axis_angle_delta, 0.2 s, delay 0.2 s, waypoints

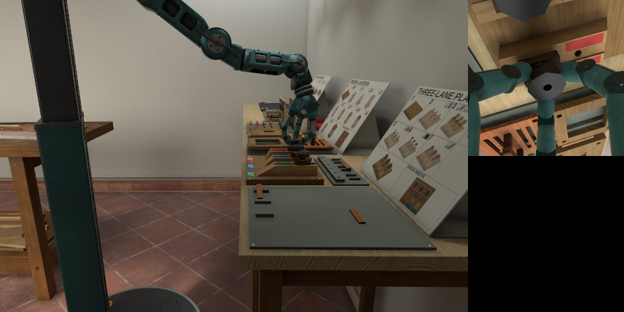R 582 -145 78, -11 24 -97, -40 88 26, 31, tips 0 -25 152, 20 12 152, -20 12 152. Base. Camera -27 -1055 321, 38 89 -26, 92 -39 -1

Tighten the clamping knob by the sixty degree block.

position: 0.0 0.0 0.1; rotation: 0.00 0.00 -1.00 27.5; gripper: 1.7; thumb: 0.0 1.0 -0.4; index: -1.5 -0.8 -0.7; middle: 1.3 -0.7 -0.6
base: 0.0 0.0 0.0
